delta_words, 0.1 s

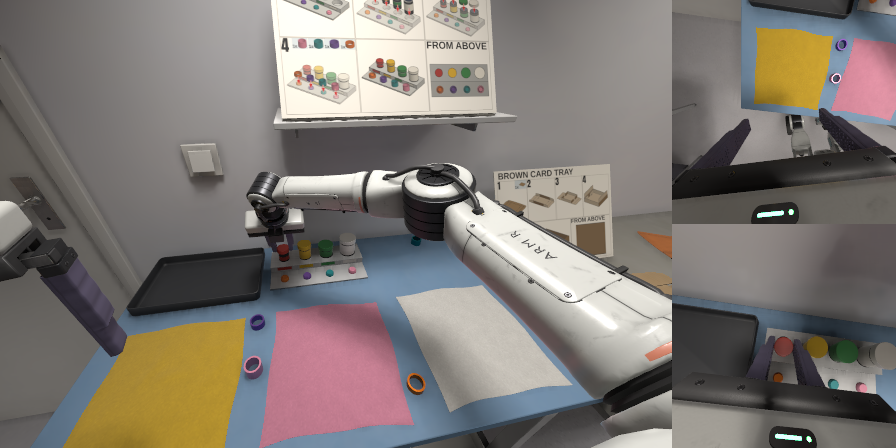R -152 416 548, -8 87 49, 99 0 17, 34. L -310 251 129, 0 100 0, 91 0 42, 128. Base. Head -25 32. Camera 491, 0 53 85, 100 0 0

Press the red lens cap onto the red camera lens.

R left 1 down 3 away 7 tipaway 0 close 33 L right 0 B500500500 E501501
